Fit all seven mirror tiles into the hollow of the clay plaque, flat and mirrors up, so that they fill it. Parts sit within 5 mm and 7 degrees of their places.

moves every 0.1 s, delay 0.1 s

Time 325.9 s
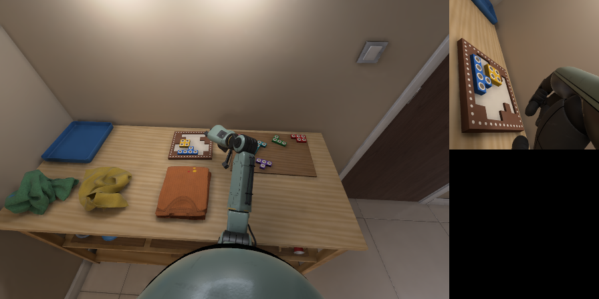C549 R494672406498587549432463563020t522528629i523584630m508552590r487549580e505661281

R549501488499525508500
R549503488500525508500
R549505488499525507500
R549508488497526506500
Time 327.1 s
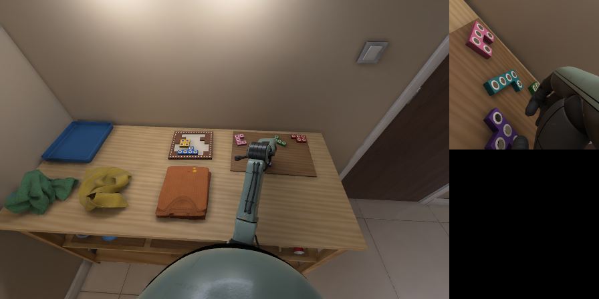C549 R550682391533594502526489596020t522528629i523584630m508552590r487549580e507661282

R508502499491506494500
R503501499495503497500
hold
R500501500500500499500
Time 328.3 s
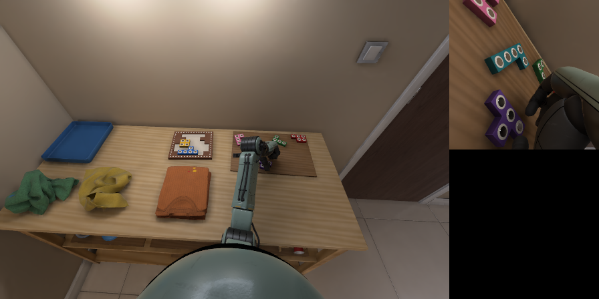C549 R554688389542589484536500593020t522528629i523584630m508552590r487549580e506658287

R500504500500500500500
hold
hold
hold
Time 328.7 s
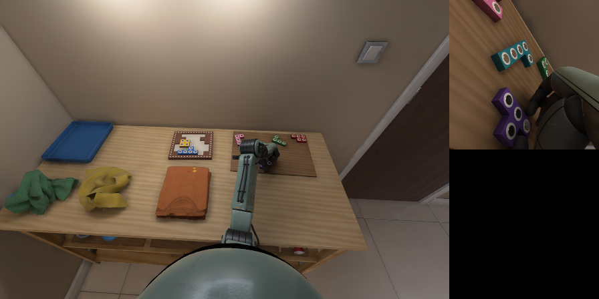C549 R554690389542589483537500593020t522528629i523584630m508552590r487549580e506658287

Rt500503500i500497500
R500500500500500501500t500505500i500495500
hold
Rt500503500i501495500
Ri501495500
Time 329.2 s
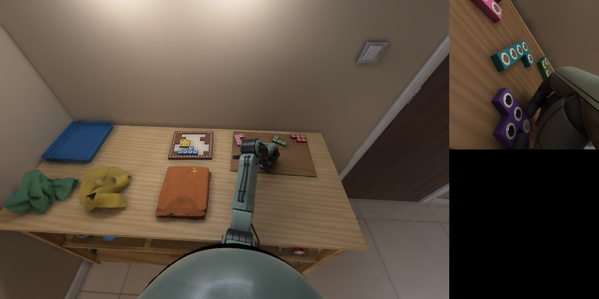C549 R554690389541590483537500593013t522533629i523579630m508552590r487549580e506658287

Rt500501500i501495500
Rt500502500i500495500
Rt500500499i500499499
R501499500t500505498i500496498m500500497r500500497
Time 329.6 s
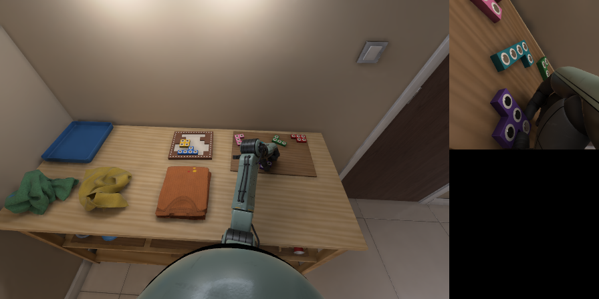C549 R554690389541589483537500593011t522534629i524575631m508552590r487549580e506658287

R501498500t501509496i502493496m500499496r500500496
R500495500i502492496
R499491500t501510497i502490496m500500496r500500497
R499486500501500500500m500500496r500500497
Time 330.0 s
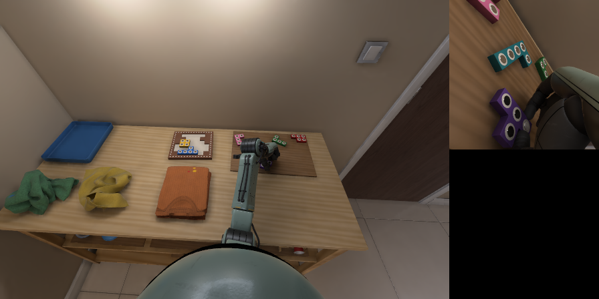C549 R554689389541590483537500593008t523536628i524575630m508552586r487549576e506658287

R498483501504499501500m500500496r500500497
R494481502510497505500m500500496r500500497
R488481502516495508500m500500496r500501497
R480484504523493511500
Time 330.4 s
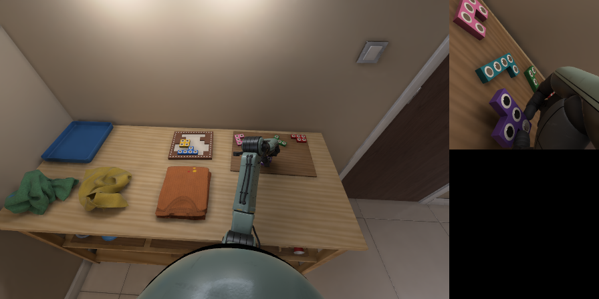C549 R552681390537593495534491594008t523536629i524574631m508552581r487549572e507659285

R473488507528491514500m500501497r500501497
R466492509527490514500
R461496511524490513500
R458499513516491510500m500501498r500501498
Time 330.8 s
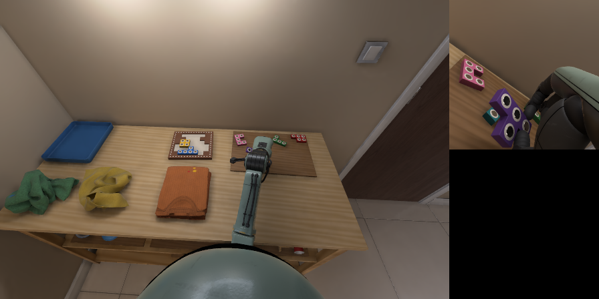C549 R536676396515591539526458587009t523536629i524574631m508553577r487550569e504666268

R456501513509493506500
R456501514505493503500
R456501514502493502500
R456501514501494502500
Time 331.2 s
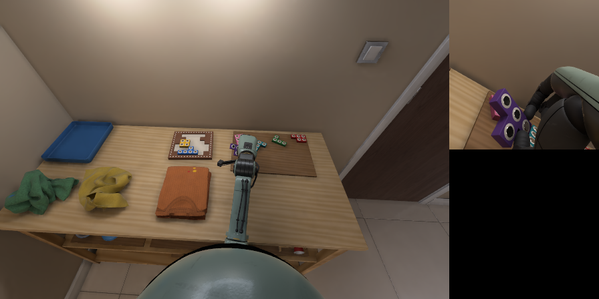C549 R519676402506588547520452586009t523536629i524574631m508554576r487551567e501666266

R457502513501494501500
R457505513499494500500
R457507513497494498500
R457508514491495493500
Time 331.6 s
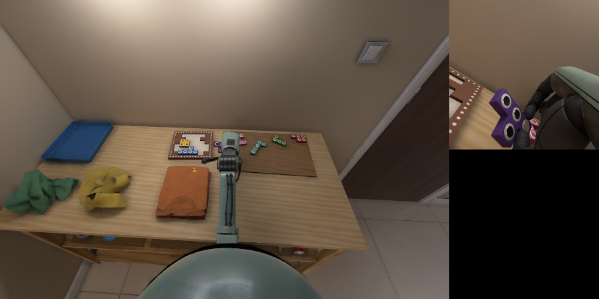C549 R497678409502589546511454588009t523536629i524574631m508554575r487551567e497665273

R458510514485497487500
R462508513480499482500
R467508511477501479500
R474505508479502479500
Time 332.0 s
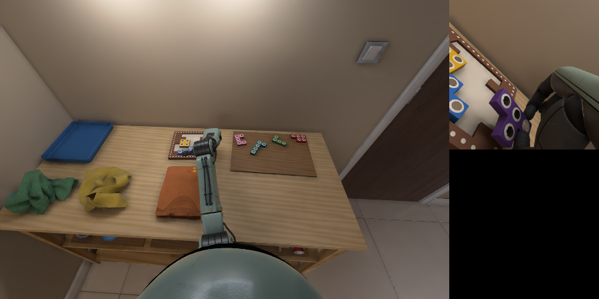C549 R481683414525595520501479598009t523536629i524574631m508554575r487551567e487656291

R480504506482502481500
R488502503487501487500
R494500501493500494500
R498499500497500498500
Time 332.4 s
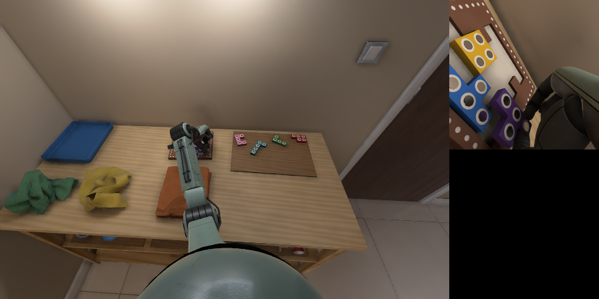C549 R476684414544590500501500600009t523536629i524574631m508554575r487551567e479646303

R500499500
hold
hold
hold
R499502501501500501500
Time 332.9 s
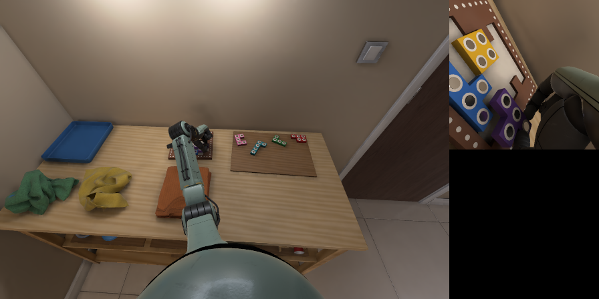C549 R476683414545589499501500600009t523536629i524574631m508554575r487551567e478646303

R499504501501501502500
R499505501501501503500
R499505501
R500505500500500501500
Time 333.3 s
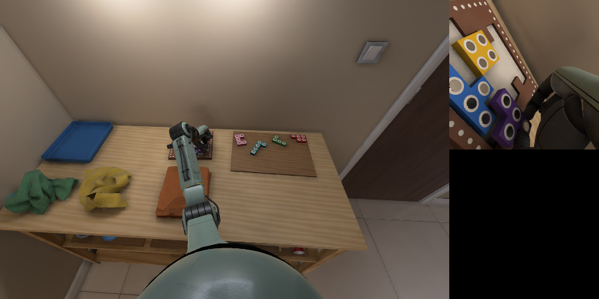C549 R475685415542591500502499600009t523536629i524574631m508554575r487551567e479646303

R500505500
hold
R499502499500499500500
R499503499
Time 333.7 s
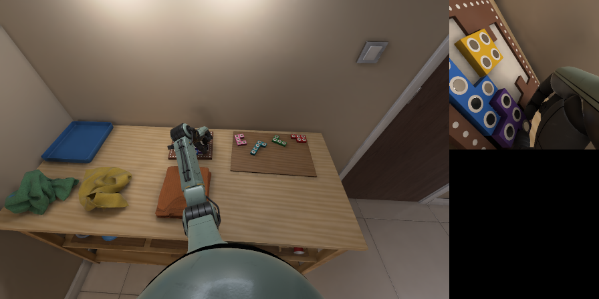C549 R475687415542591500502499600009t523536629i524574631m508554575r487551567e479646303

R500505499
R500504499
R500502499
hold
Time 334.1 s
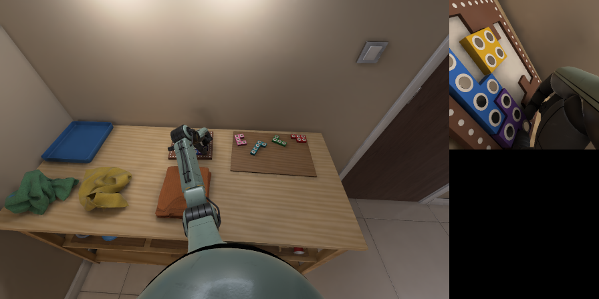C549 R475689415542591500501499600009t523536629i524574631m508554575r487551567e479647302

hold
Rt501507497i501492496r500501500
Rt500502499i500497499
Rt500499500i500501500r500499500
R500499500r500499500
